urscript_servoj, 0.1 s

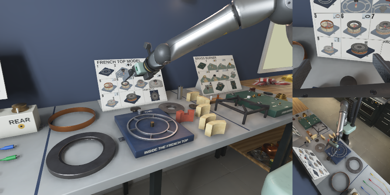R joints -38 31 1 88 108 -22 87, 656 402 1065, 81 21 -55, 23 -97 -4, 110. Torso joints 474. Base. Camera -44 668 1236, 85 -39 -34, -42 -91 1
servoj([-0.6708, 0.5452, 0.0179, 1.5291, 1.8926, -0.3815, 1.5167])
rq_move(0)
set_torso([0.474])
set_base([0.000, 0.000, 0.0000])

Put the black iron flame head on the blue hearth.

servoj([-0.7183, 0.5960, 0.0142, 1.5086, 2.0379, -0.5214, 1.4925])
